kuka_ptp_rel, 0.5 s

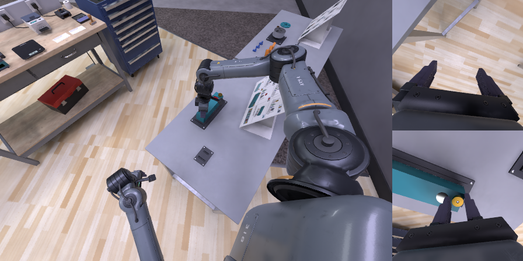R joints 65 73 -87 88 -69 -6 79, 417 -504 95, 0 1 -100, -43 90 1, 34. L joints 15 -9 -31 84 15 -101 52, 464 -9 62, -1 -5 -100, -56 83 -3, 94. Torso joints 549. Base. Camera 193 -55 813, 24 -40 -88, -86 -52 0

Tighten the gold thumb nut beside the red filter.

R: PTP_REL {A1 4.20, A2 -0.19, A3 -5.34, A4 0.19, A5 0.95, A6 0.84, A7 -61.88}
L: PTP_REL {A1 0.03, A2 -0.01, A3 -0.01, A4 0.03, A5 0.00, A6 -0.05, A7 0.01}
